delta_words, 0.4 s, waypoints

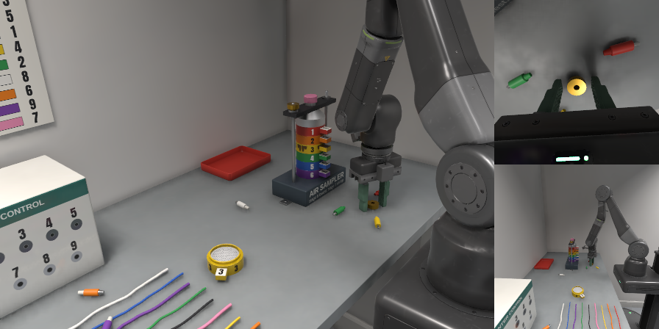R 276 510 897, 1 100 -1, 93 0 37, 44. Base. Camera 1323, -2 40 92, 100 5 0

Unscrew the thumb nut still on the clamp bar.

R up 92 cw 24 B500500500
